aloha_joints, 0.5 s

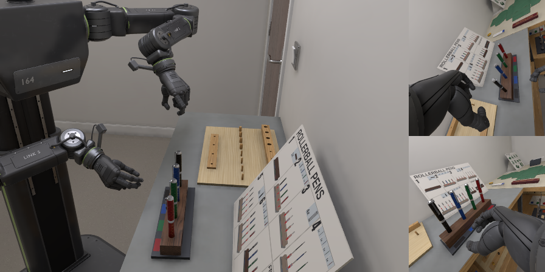R joints 9 22 -72 116 -44 -68 140, 382 50 73, 49 69 -53, 81 -58 0, 26, tips 13 20 104, 20 58 105, 5 59 105, -8 34 55, -18 33 50. L joints 89 69 -97 143 49 -70 68, 407 184 231, 1 1 -100, -97 23 -1, 26, tips 13 -13 90, 13 -66 91, 5 -36 62, -8 -34 56, -18 -33 50. Torso joints 798. Base. Camera 977 -480 616, -51 73 -46, 81 58 2
[1.554, 1.212, -1.686, 2.504, 0.849, -1.217, 1.190, 0.32, 0.013, -0.013, 0.090, 0.013, -0.066, 0.091, 0.005, -0.036, 0.062, -0.008, -0.034, 0.056, -0.018, -0.033, 0.050, 0.157, 0.390, -1.251, 2.024, -0.763, -1.184, 2.441, 0.32, 0.013, 0.020, 0.104, 0.020, 0.058, 0.105, 0.005, 0.059, 0.105, -0.008, 0.034, 0.055, -0.018, 0.033, 0.050, 0.798, 0.000, 0.000, 0.000]

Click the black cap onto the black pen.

done
